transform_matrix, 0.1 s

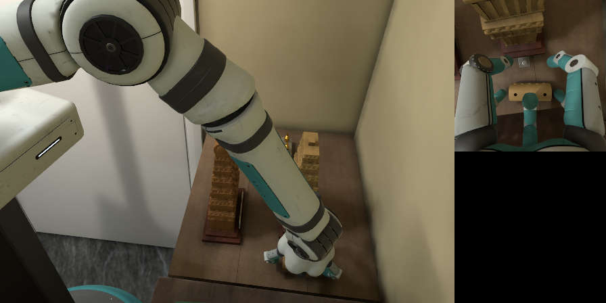R 581 315 32, -6 40 -91, 70 -64 -33, 74, tips 0 -58 147, 55 -17 146, 33 46 147, 12 -17 93, -55 -18 147. Base. Camera 623 -163 753, -31 67 -67, 91 42 0
matrix: 0.716 0.695 -0.063 0.581 0.656 -0.639 0.401 0.315 0.239 -0.328 -0.914 0.032; gripper: 0.074; thumb: 0.000 -0.058 0.147; index: 0.055 -0.017 0.146; middle: 0.033 0.046 0.147; ring: 0.012 -0.017 0.093; little: -0.055 -0.018 0.147
base: 0.000 0.000 0.000

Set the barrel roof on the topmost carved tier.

matrix: 0.717 0.694 -0.064 0.581 0.655 -0.640 0.401 0.315 0.237 -0.329 -0.914 0.032; gripper: 0.065; index: 0.055 -0.018 0.147; middle: 0.025 0.035 0.147; little: -0.041 -0.014 0.147
